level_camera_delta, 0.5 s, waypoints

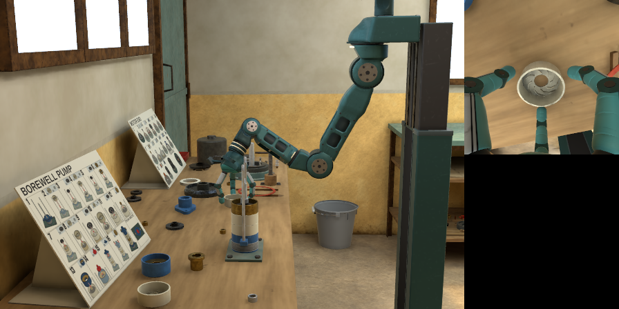R 0 534 1897, 0 100 0, 81 0 58, 87, tips 0 -52 152, 45 26 152, -45 26 153. Base. Camera 565, 0 20 98, 100 2 0

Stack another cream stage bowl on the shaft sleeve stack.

R500500500500500500485t500509500i493496500m507495500 B500500500
